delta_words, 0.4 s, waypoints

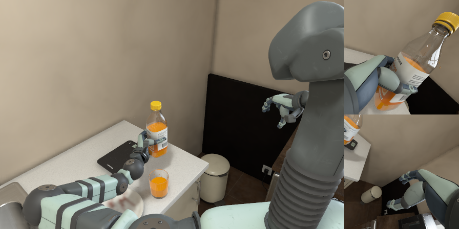R 333 396 648, -5 95 31, -32 -31 90, 62, tips 12 2 105, 20 76 106, 6 77 106, -8 34 55. L -62 543 753, 75 6 65, 65 5 -76, 61, tips 14 -1 105, 17 -75 105, 3 -75 105, -11 -75 102. Camera 764, 0 51 86, 100 0 0

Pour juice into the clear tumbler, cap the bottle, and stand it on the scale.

R right 0 tipaway 0 close 1t500500500i500500500m500501500r500500500 L left 92 up 1 away 46 ccw 9 close 15t503467496i501516499m500512498r501504500
